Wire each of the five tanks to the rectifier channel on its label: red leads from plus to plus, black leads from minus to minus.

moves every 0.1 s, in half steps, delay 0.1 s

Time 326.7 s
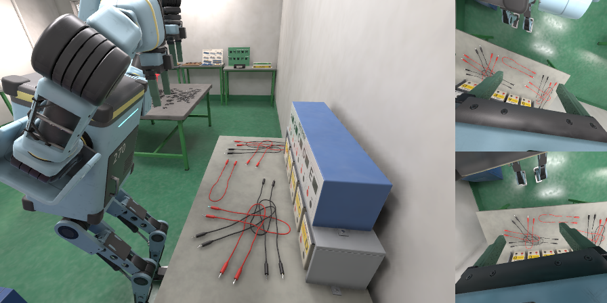C530 R450544411500600500499500600110e448509337 L451528478500600500498500600110e407499536

hold
B501502498
B504507494
B509515489
B513522485
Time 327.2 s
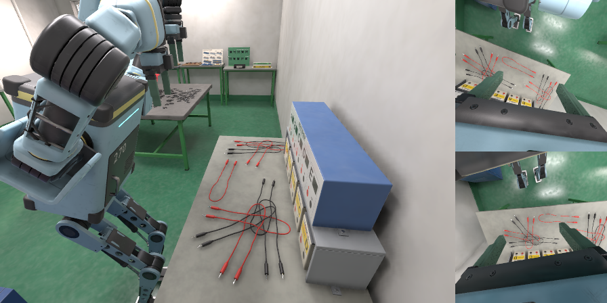C530 R451544412500600501501499600110e448509337 L452528478500600500499500600110e409499537

B516527481
B518530478
B519531476
B519531476
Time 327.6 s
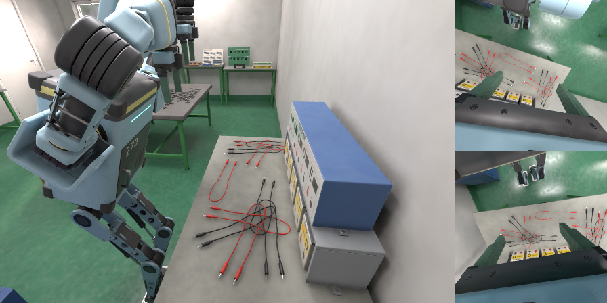C530 R458544420500600500507500600110e449509345 L463528486500600500505500600110e422499546

B518529478
B515525481
B512520485
B508514490
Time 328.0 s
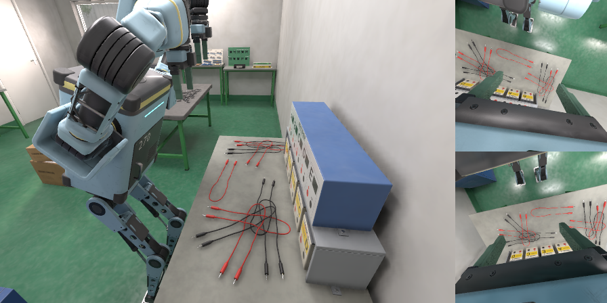C530 R465545427500600500513500599110e452509353 L475528493500600500512500599110e438499556

B504506495
hold
hold
hold
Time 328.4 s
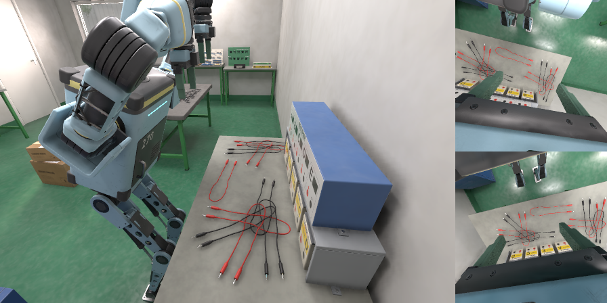C530 R466544428500600500515500599110e453509355 L477528494500600500513500599110e443499558

hold
hold
hold
hold
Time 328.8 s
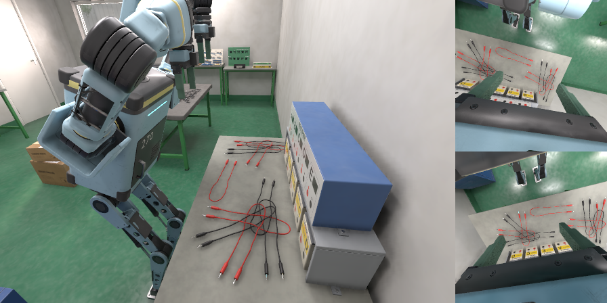C530 R466544428500600500515500599110e452509355 L477528494500600500513500599110e443499558

hold
R503508500e528532502 L503510500e502506499
R506526500500500503500e565580508 L506526500500500503500e506522498
R512550498500500506500e570604508 L507542499e510540499
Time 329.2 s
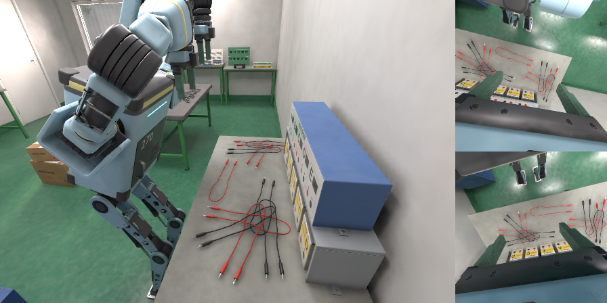C530 R466546428500600500515500599110e455511355 L477530494500600500513500599110e443499558

R519570497502500509500e552596503 L504550499e507548502
R519578497503500510500e536584496 L497550500e504548505
R512566498501500507500e523568496 L496540501e503544503
R510556499501500507500e520558499 L496534501e501542502
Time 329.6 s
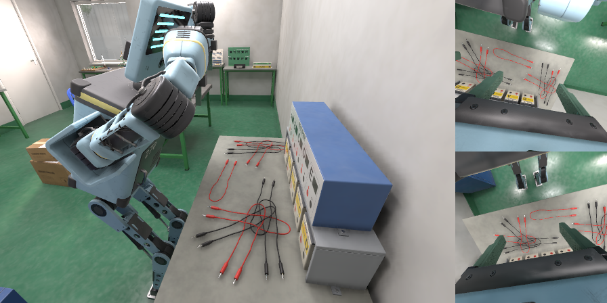C530 R470562427493600502515499599110e467533355 L478541493499600500513500599110e445509559

R510546499501500507500e516552500 L496530501502500499500e500538500
R507528499e508536501 L496518501500500497500e496530498
hold
L497498500
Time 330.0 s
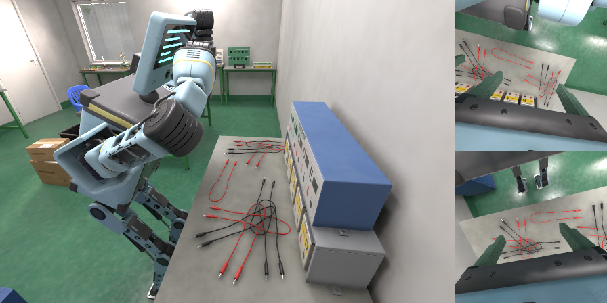C530 R472570427489599502515500599110e470544355 L477546494500600500513500599110e445517559

hold
hold
hold
hold
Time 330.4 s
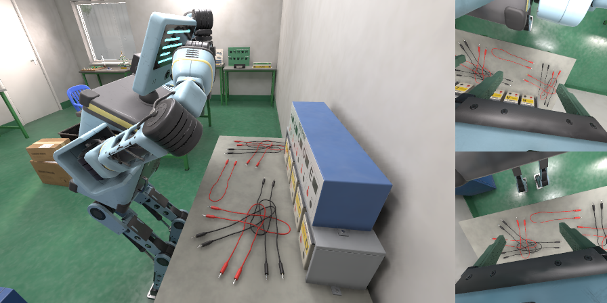C530 R472570427490599502515500599110e470544355 L477546494500600500513500599110e444518558

hold
L500500500497498500500
L502502499493496501500
L503504497490496501500e489502509
L503504497490496501500
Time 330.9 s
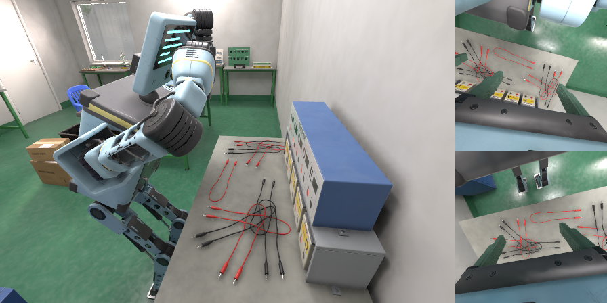C530 R472570427490599502515500599110e470544355 L477546493500600496511504599110e444518559

L503502497487494500500e483504511
L505504496483492501500
L506502495480492498500e482510518
L509500495479490500500e476508518
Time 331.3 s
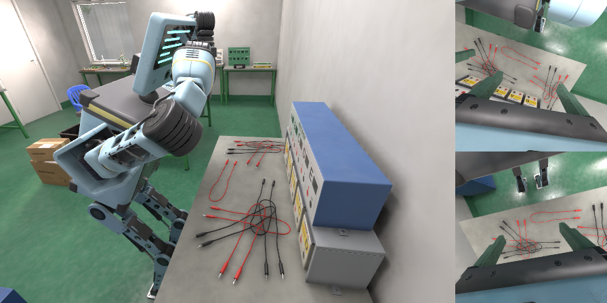C530 R472570427490599502515500599110e470544355 L478547493500599485506515599110e441519562

L510500494474490501500e476512521
L512498492472488501500e477516525
R500500500 L513496494470486499500e477518528
L516494494467486499500e475520529
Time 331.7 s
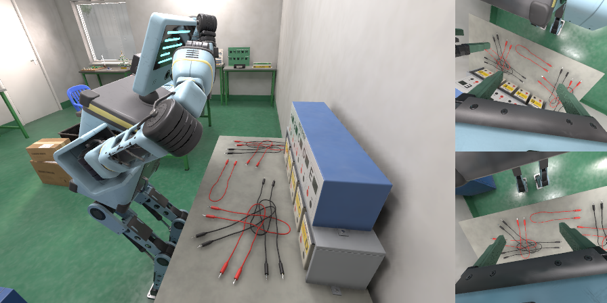C530 R472570427490599502515500599110e470544355 L481546491503594466498534594110e436522567

L519492494465486499500e475524529
L521488497460484500500e475528529
L524482498459482501500e473530531
L527478501457480500500e476532531
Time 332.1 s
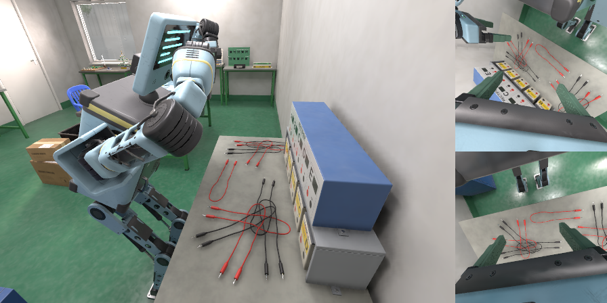C530 R472570427489599502515500599110e470544355 L485544491509580441488560579110e430527573

L531478502455480499500e476536531
L535474507453478501500e479540531
L537472513452478502500e482544531
L541470517450478503500e483546530
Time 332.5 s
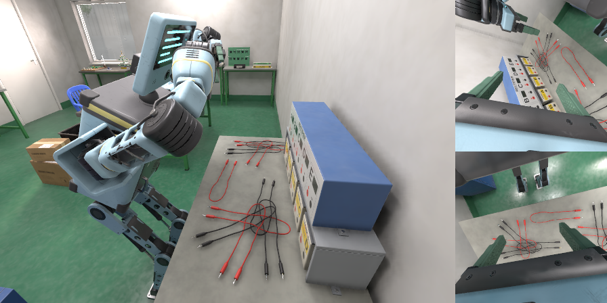C530 R472570427489599502515500599110e470544355 L492539492520555419477583551110e425535580

L544470523449476504500e485548529
L547472528447474506500e488552529
L551474532447474506500e494554526
L554480538447474509500e498554523
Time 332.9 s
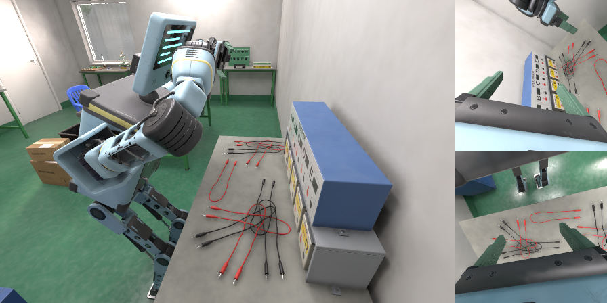C530 R472570427490599502515500599110e470544355 L503533497535521409468594509110e422546586

L556488541448474513500e503554521
L559496542451472516500e508556519
L560506543450472519500e511556517
L563516543452474520500e516552513
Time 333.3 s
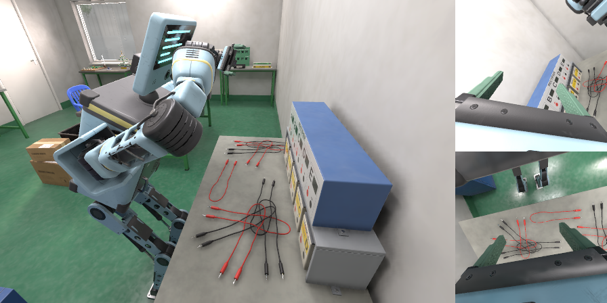C530 R472570427490599502515500599110e470544355 L514531505551494414462588471110e423558591

L565526539453474525500e520552512
L567538538452474533500
L571542540449474541500
L577546544438476550500
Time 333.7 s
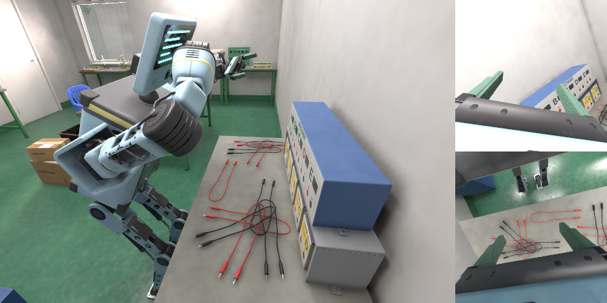C530 R472570427490599502515500599110e470544355 L530538516573476435456556430110e428570594

L583550550426478561500
L585550556415478567500
L582552559406480572500
Re500502500 L571550552405480571500e548518488
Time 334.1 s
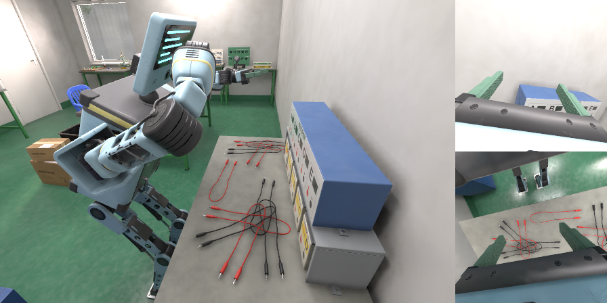C530 R472570427490599502515500599110e470544355 L548549527591485462460484410110e438579593

L558548543407480566500e543508489
L554548538399478570500e548502488
L542546522409480562500e544498486
L529542512419480556500e538492486
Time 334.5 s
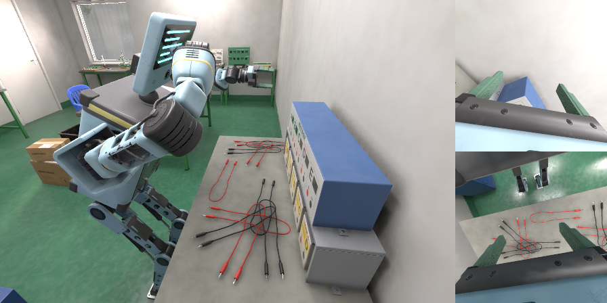C530 R472570427490599502515500599110e470544355 L560560535597512478497417444110e448582590

Re499500498 L518540503423478555500e535488486
L509536495429478555500e535486486
L501532489433478554500e532484486
Re498496501 L494530484439476555500e530478485
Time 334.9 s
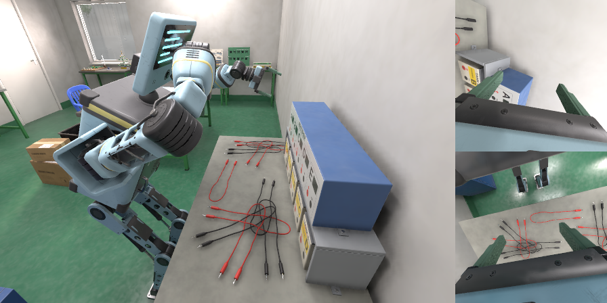C530 R472570427489599502515500599110e470544355 L563568535589540479541409501110e456579587

L487530482445474555500e527478482
Re500502500 L479526481452474554500e524478485
L472526482457474555500e521476485
L463530484462472557500e515476487
